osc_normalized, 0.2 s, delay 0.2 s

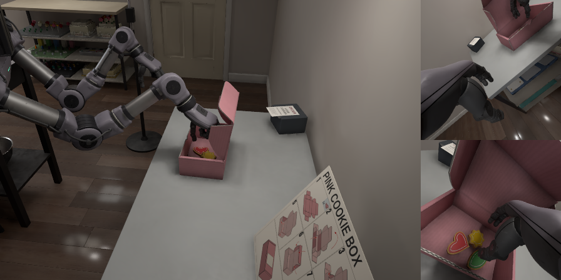R 661 -258 890, 0 0 -100, 87 -49 0, 63, tips 16 8 124, 24 85 125, 5 87 125, -11 41 62, -27 38 56. L 564 144 925, 0 0 -100, -84 55 0, 70, tips 15 -4 124, 24 -89 125, 5 -89 125, -11 -40 66, -27 -38 59. Base. Camera 345 -1122 1506, 30 77 -56, 94 -35 2

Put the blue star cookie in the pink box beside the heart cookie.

[-0.221, -0.128, 0.008, 0.018, -0.018, -0.202, -0.25, 0.003, -0.013, 0.001, 0.000, 0.010, 0.000, 0.000, -0.001, 0.001, 0.000, 0.000, 0.000, 0.000, 0.000, 0.000, 0.000, 0.000, 0.000, 0.000, 0.000, 0.000, -0.45, 0.000, 0.000, 0.000, 0.000, 0.000, 0.000, 0.000, 0.000, 0.000, 0.000, 0.000, 0.000, 0.000, 0.000, 0.000, 0.000, 0.000, 0.000]
